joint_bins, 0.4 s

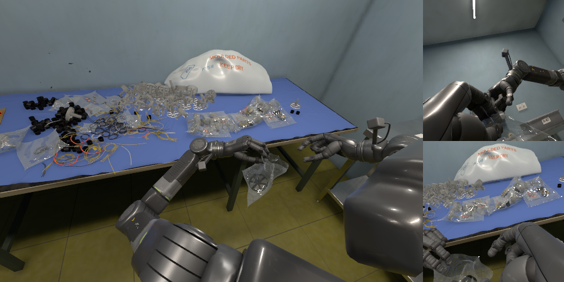R joints 97 32 -74 100 -90 51 -116, 516 57 233, -30 67 -68, 93 36 -6, 18, tips 14 25 125, 21 72 125, 6 45 63, -10 37 59, -22 41 51. L joints 26 41 -7 101 143 -59 -66, 470 171 186, 14 -93 -34, -23 30 -93, 0, tips 17 -45 122, 22 -55 121, 4 -58 125, -10 -37 59, -21 -38 54. Torso joints 174. Camera -17 167 633, 70 28 -65, 44 -89 9

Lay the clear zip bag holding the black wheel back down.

128 128 128 128 128 128 128 49 128 128 128 128 128 128 128 128 128 128 128 128 128 128 128 125 141 134 134 124 136 137 0 128 128 128 128 128 128 128 128 128 128 128 128 128 128 128 128
